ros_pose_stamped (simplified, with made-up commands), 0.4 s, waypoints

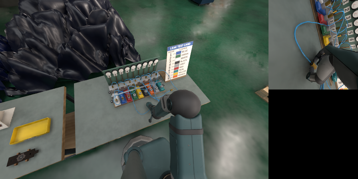R 221 448 801, 45 2 -90, -27 96 -11, 11, tips 17 28 106, 17 65 107, 6 43 74. Base. Head 70 60. Camera -37 236 1643, 17 47 -87, 94 -34 0
pose: {position: {x: 0.2211, y: 0.4479, z: 0.8005}, orientation: {x: -0.145, y: 0.963, z: -0.025, w: 0.228}}
gripper: {position: 0.0109}
thumb: {thumb_x: 0.0170, thumb_y: 0.0285, thumb_z: 0.1063}
index: {index_x: 0.0175, index_y: 0.0654, index_z: 0.1074}
middle: {middle_x: 0.0062, middle_y: 0.0434, middle_z: 0.0744}
base: {forward: 0.0000, left: 0.0000, turn_left: 0.000}
head: {pan: 1.226, tilt: 1.046}

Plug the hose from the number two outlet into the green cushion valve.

pose: {position: {x: 0.2192, y: 0.4486, z: 0.7845}, orientation: {x: -0.145, y: 0.963, z: -0.025, w: 0.227}}
gripper: {position: 0.0043}
thumb: {thumb_x: 0.0170, thumb_y: 0.0335, thumb_z: 0.1063}
index: {index_x: 0.0178, index_y: 0.0610, index_z: 0.1078}
middle: {middle_x: 0.0061, middle_y: 0.0434, middle_z: 0.0745}
base: {forward: 0.0001, left: 0.0000, turn_left: 0.000}
